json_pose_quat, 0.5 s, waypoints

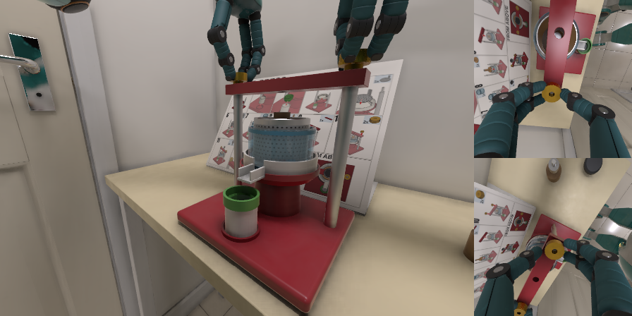R 425 72 237, 0 0 -100, -93 -37 0, 33, tips 0 -25 145, 12 25 146, -12 24 147. L 444 240 234, 0 1 -100, -100 6 0, 19, tips 0 18 145, 12 -18 146, -12 -18 146. Base. Head 34 15. Camera 170 53 174, 80 55 -26, 56 -83 0
{"right": {"position": [0.425, 0.072, 0.237], "rotation": [0.000, 0.829, -0.560, 0.002], "gripper": 0.033, "thumb": [0.000, -0.025, 0.145], "index": [0.012, 0.025, 0.146], "middle": [-0.012, 0.024, 0.147]}, "left": {"position": [0.444, 0.240, 0.234], "rotation": [0.003, -0.685, 0.729, 0.006], "gripper": 0.019, "thumb": [0.000, 0.018, 0.145], "index": [0.012, -0.018, 0.146], "middle": [-0.012, -0.018, 0.146]}, "base": [0.000, 0.000, 0.000], "head": [0.600, 0.262]}

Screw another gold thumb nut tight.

{"right": {"position": [0.424, 0.074, 0.237], "rotation": [0.002, 0.956, -0.293, 0.001], "gripper": 0.021, "thumb": [0.000, -0.018, 0.145], "index": [0.012, 0.021, 0.147], "middle": [-0.012, 0.019, 0.147]}, "left": {"position": [0.445, 0.240, 0.234], "rotation": [0.001, -0.440, 0.898, 0.005], "gripper": 0.027, "thumb": [0.000, 0.022, 0.145], "index": [0.012, -0.022, 0.146], "middle": [-0.012, -0.023, 0.146]}, "base": [0.000, 0.000, 0.001], "head": [0.597, 0.261]}
